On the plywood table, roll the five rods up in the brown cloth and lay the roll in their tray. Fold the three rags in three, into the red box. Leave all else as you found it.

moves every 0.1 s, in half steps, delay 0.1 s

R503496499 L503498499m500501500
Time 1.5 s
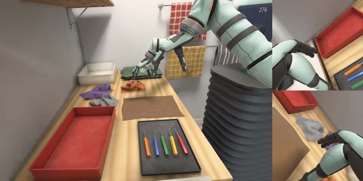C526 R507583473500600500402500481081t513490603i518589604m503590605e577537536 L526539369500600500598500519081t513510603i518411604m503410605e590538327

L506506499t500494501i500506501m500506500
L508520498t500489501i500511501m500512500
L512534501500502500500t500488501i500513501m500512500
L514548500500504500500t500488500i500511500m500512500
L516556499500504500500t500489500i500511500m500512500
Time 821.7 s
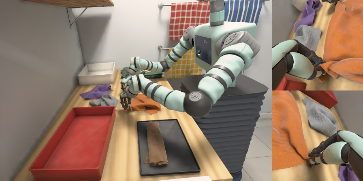C526 R479613490494600500422496437000t513535606i519543606m503538605e553591550 L483613438495600500575504434000t512468605i519458605m505459606e551569367

Lt501510500i500482502m499487500
Lt502515500i502484501m499482501
Lt501517500i501484499m499483499
Lt500509500i500494499m500491500
Lt500503500m500497500
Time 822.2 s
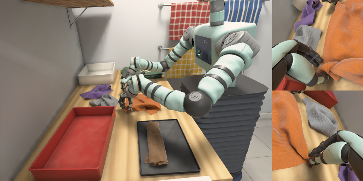C526 R479613490494600500422496437000t513535606i519543606m503538605e553591550 L483613438495600500575504434029t513481604i518440605m503440605e551569367

hold
Lt500499500i500501500m500501500
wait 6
L501490498
L502482497
L503476495
L502470494
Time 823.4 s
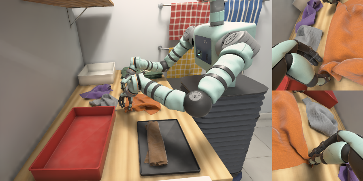C526 R479613490494600500422496437000t513535606i519543606m503538605e553591550 L483611437495600500575504434030t513482604i517439605m504439605e551569366

L502468494
L502468494
L502468494
L502472494
L502476494
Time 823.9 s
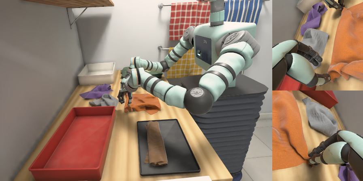C526 R479613490494600500422496437000t513535606i519543606m503538605e553591550 L483604435495600500575504434030t513482604i517439605m504439605e550564364

L502482497
L503490499
hold
hold
L502498501502508501500t500503500i500497500m500497500
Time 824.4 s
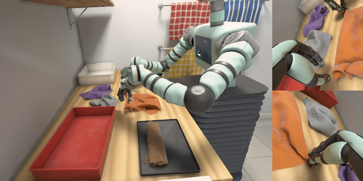C526 R479613490494600500422496437000t513535606i519543606m503538605e553591550 L483600434495600500575504434030t513482604i517439605m504439605e550562363

L501500503503516502500t500509500i500491500m500491500
L501504503506524502500t500510500i500491500m500491500
L501504503509530501500
L499504504509534501500i500497500
L501504506508534503500m500499500
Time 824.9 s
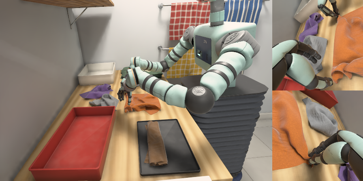C526 R479613490494600500422496437000t513535606i519543606m503538605e553591550 L483601435494600505562508422048t513491604i518431605m503430605e551563363

L501504506509532504500
L501504503509532504500
L501504503508534503500
L499506504508534503500
L499506504508532503500
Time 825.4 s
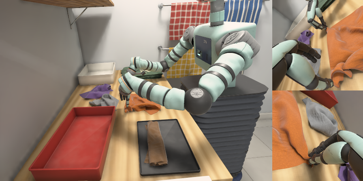C526 R479613490494600500422496437000t513535606i519543606m503538605e553591550 L482603437495599515534516407050t513492604i518429605m503430605e550566366

L502506504508532503500
L502510504506526502500
L501514506504518501500
L504518508503514499500
L505520506502510501500
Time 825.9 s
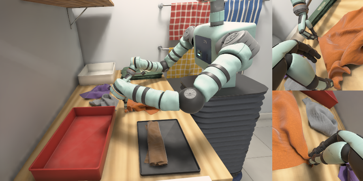C526 R479613490494600500422496437000t513535606i519543606m503538605e553591550 L482607438498597523508523403050t513492604i518429605m503430605e547568372

L504522505502508501500
L503520507
L503516507
L502510504
hold
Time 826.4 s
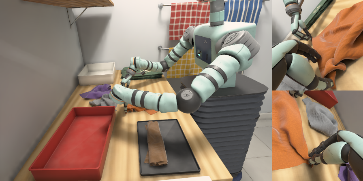C526 R479613490494600500422496437000t513535606i519543606m503538605e553591550 L482613440500597525502525403050t513492604i518429605m503430605e546571376

hold
hold
L502498501500502500500
hold
hold
Lt499500501
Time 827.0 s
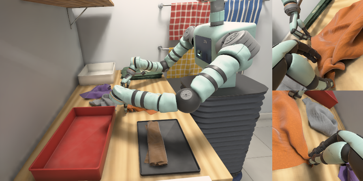C526 R479613490494600500422496437000t513535606i519543606m503538605e553591550 L482614440500597524501524403050t513492605i518429605m503430605e546571377

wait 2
Lt499499500
Lt499500500i500501500m500501500
Lt500496500i500504500m500502500
L503500499t500492499i500506499m500504499
L501500496
L501498491i500504500m500504500
L502498490i500503500m500504500
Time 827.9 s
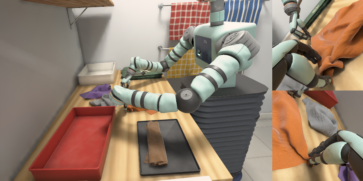C526 R479613490494600500422496437000t513535606i519543606m503538605e553591550 L482614439500597524501524403038t513485604i518435605m504433605e546571377

L502498490
L501498491m500502500
L501500491t500501500m500502500
L501500491
L502500490
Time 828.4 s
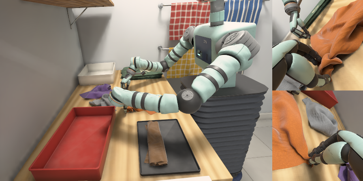C526 R479613490494600500422496437000t513535606i519543606m503538605e553591550 L482614437500597525501525403033t513483604i517438605m504438605e547571376

L502500490
L500500490
L500502490
L501502488
L502500487
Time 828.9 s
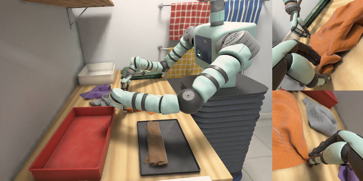C526 R479613490494600500422496437000t513535606i519543606m503538605e553591550 L482615434500597525501525403030t513481603i517438605m504438605e547571375

L502502490
L502502490
L501502488
L501502488
L502502490
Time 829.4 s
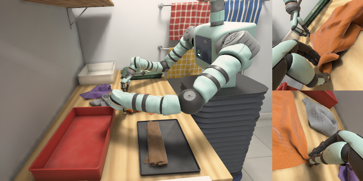C526 R479613490494600500422496437000t513535606i519543606m503538605e553591550 L482615431500597524501524403029t513480603i517438605m504438605e547571374

hold
hold
hold
L502500497
L502502494
L501502491
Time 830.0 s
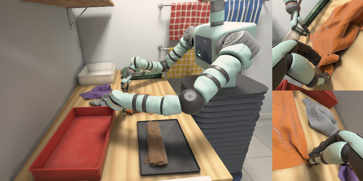C526 R479613490494600500422496437000t513535606i519543606m503538605e553591550 L482615430500597524501524403029t513479603i517438605m504438605e548571374

L502502490
L502502490
L501504491
L501504491i500501500
L502502490
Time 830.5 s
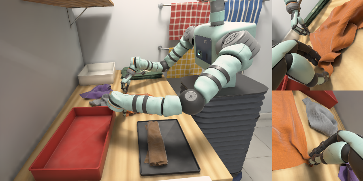C526 R480612490494600500422496437000t513535606i519543606m503538605e553591550 L482615427500597525501525403027t513478603i518437605m504438605e548571373

L501502488
L501504488m500501501
L502504490
L502504490
L501504488t499507502i500502500
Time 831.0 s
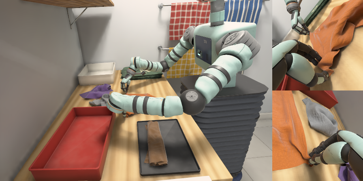C526 R480613490494600500422496437000t513535606i519544606m503538605e553591550 L482615425500597525501525403026t513476602i518437605m503438606e548570372

L502504487m500502499
L504504488
L502504490i500502500m500502499
L501504491t500509502i500502500m500502500
hold
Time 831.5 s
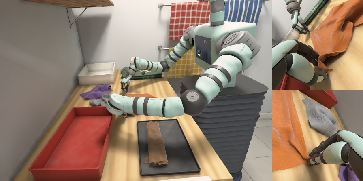C526 R479613490494600500422496437000t513535606i519544606m503539605e553591550 L481616423500597525501525403020t513472602i518440605m503440605e549570372

hold
Li500501500
Lt499510503m500501500
L502500501
L501498506m500502500
L502492508t499509502i500502500m500502500
L502484508
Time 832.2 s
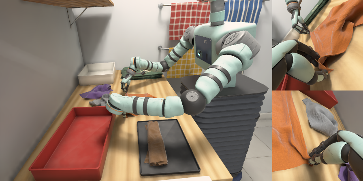C526 R479613490494600500422496437000t513535606i519544606m503539605e553591550 L481615424500597525501525403020t514474603i518441605m504442605e548570372

L501476506497498501500t500504501m500501500
L503472502497494501500t500506500i500494500m500494500
L506474499496490499500t500511500i500488500m500488500
L504484498496492499500t500511500i500488501m500488500
Li500492500
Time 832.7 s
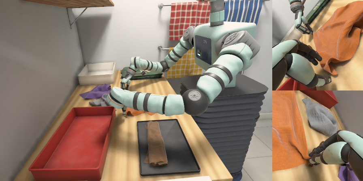C526 R479612490494600500422496437000t513535606i519543606m503538605e553591550 L481610424499598521506521402043t513489605i518433605m503433605e549568368

hold
Lt500495500i500502500m500502500
L503494499498494499500t500493500i500508500m500508500
L504492501496486499500t500494500i500510500
L506490499494478498500t500495500i500505500
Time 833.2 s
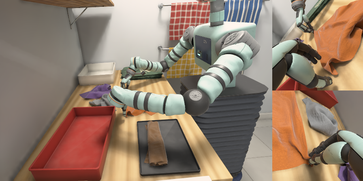C526 R479613490494600500422496437000t513535606i519543606m503538605e553591550 L481609424499598520510520403039t513487605i518435605m503435605e550568368

L505490496491472496500t500496500i500504500m500504500
L506488499489468495500t500496500
L506488499491468496500t500496499i500504499
L504488498491468496500t500499500i500501500
L504488498491468496500t500499500
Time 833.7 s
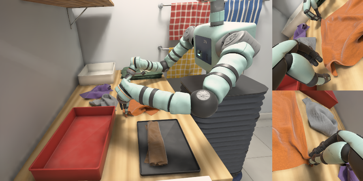C526 R479613490494600500422496437000t513535606i519543606m503538605e553591550 L482607423498599510538510408028t513481604i518441605m504440605e553565361

L506488499490470498500
L506490499490470498500
L503492499492468497500
L503494499495466497500
L504498501497466498500
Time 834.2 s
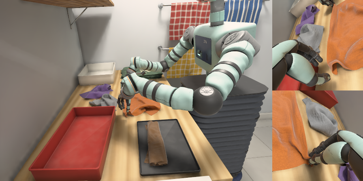C526 R479613490494600500422496437000t513535606i519543606m503538605e553591550 L483605422499600501565501424028t513481605i518441605m504440605e554561358

L504500501498468499500
L504504501500468500500
L504506501500466500500
L503506502500466500500
L503508502499466502500
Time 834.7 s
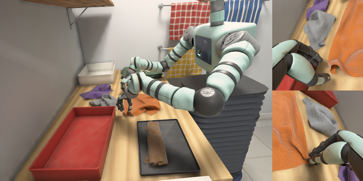C526 R479613490494600500422496437000t513535606i519543606m503538605e553591550 L483607422500600500586500449028t513481605i518441605m504440605e555562357

L503508502499466502500
L504506501500468500500
L503510502500476500500
L502518504500488500500
L503522507500494500500
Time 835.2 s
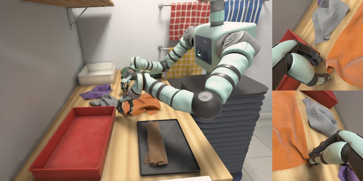C526 R479613490494600500422496437000t513535606i519543606m503538605e553591550 L484611422500600500596500474028t513481605i518441605m504440605e555566360

L502520508
L501514506
L501510506
hold
hold
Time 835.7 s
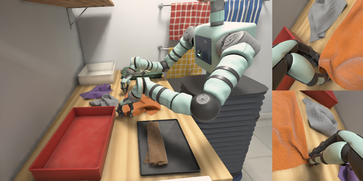C526 R479613490494600500422496437000t513535606i519543606m503538605e553591550 L483616424500600500597500475028t513481605i518441605m504440605e556569362

L502498501
hold
Lt500498500i500502500m500502500
Lt500495500i500505500m500505500
Li500505500m500505500
Lt500495500i500505500m500505500
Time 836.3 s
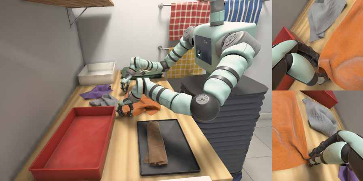C526 R479613490494600500422496437000t513535606i519543606m503538605e553591550 L483616424500600500597500475024t513479605i518443605m504442605e556570362

Lt500496500i500505500m500505500
Lt500496500i500505500m500505500
Lt499496500i500505500m500505500
Lt499496500i500506500m500506500
Lt500495500i500506500m500506500
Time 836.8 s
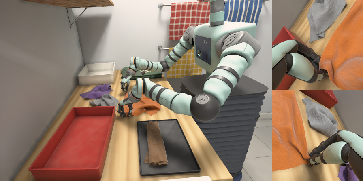C526 R479613490494600500422496437000t513535606i519543606m503538605e553591550 L483616424500600500597500475010t513472605i518450606m504450606e556570362

Lt500495500i500506500m500506500
Lt500495500i500506499m500506500
Lt500494499i500507498m500506499
Lt500493499m500506499
Lt500495499i499503499m500502499
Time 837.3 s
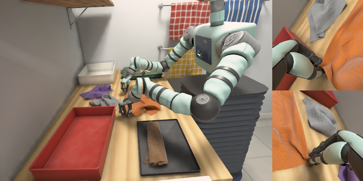C526 R479613490494600500422496437000t513535606i519543606m503538605e553591550 L483616424500600500597500475000t513469605i518457606m503458606e556570362

Lt501489497i499507498m500503498
Lt502483494i498511496m501505497
Lt502482493i498512495m501506497
hold
Lm500506497
hold
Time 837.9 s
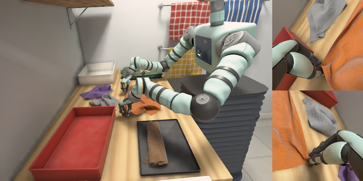C526 R479613490494600500422496437000t513535606i519544606m503538605e553591550 L483616424500600500597500475000t511468605i514457605m504460605e556570362

hold
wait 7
R502484501 L503482502499500502500
R503470502499502502500 L504464505498502506500
R504458501498504503500 L504448508499504509500
R504448501499504504500 L505436511500504510500
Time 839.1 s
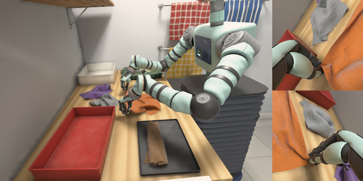C526 R480609490494600500422495438000t513535606i519543606m503538605e553590550 L484611425497600500597503474000t511468605i514457605m503460605e555569362

R507442500498504506500 L506430509500504510500
R512440501498502506500 L511432505498504510500
R514436500499500509500 L515434503498504510500
R518434498500500510500 L517432500498504510500
R521436498500500510500 L521434498499504512500
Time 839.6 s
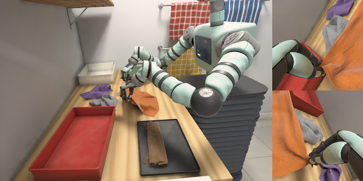C526 R482592490486599499421488440000t513535606i519543606m503538605e550587552 L486593426487599499595512470000t511468605i514457605m503460605e554562358

R521434498499500512500e487490498 L521434498499504512500
R519434496499500512500 L521434498499504509500
R519434496499500512500 L521434498499504509500
R521434498500500510500 L521434498498504510500
R521434498500500510500 L518434498498504510500
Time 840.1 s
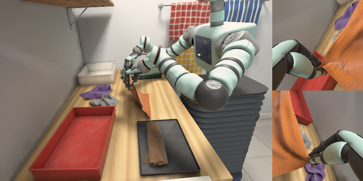C526 R487575489476597498423480440000t513535606i519543606m503538605e546583553 L491575425476597498592522467000t511468605i514457605m503461605e555554354

R518434498499500512500 L518434498498504510500
R515434496499500512500 L517432497498504513500
R512432496498500513500e477474491 L512434496498504513500
R509432497499500516500e478474490 L509434497500504514500
R509434497499500516500e476470493 L509432497499504516500
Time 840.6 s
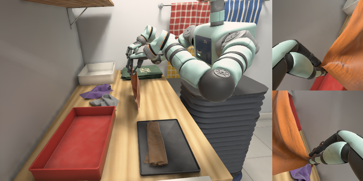C526 R490556488464593498426470440000t513535606i519543606m503538605e539575553 L494556424464593497587532463000t511468605i514457605m503461605e555545350

R508432496499500516500e474468492 L507432497496502517500
R507432497499500516500e475466490 L505432496496502517500
R507432497499500516500 L507432497499502516500
R508432496499500516500 L508432496499502516500
R508436496499500516500 L507436497499502516500
